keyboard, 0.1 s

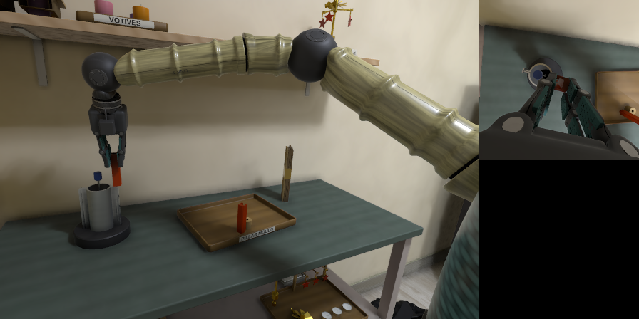R -332 210 712, -9 95 29, 96 1 27, 20. Base. Camera 453, 1 27 96, 100 -5 0

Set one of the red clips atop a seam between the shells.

> a1 f1 x11
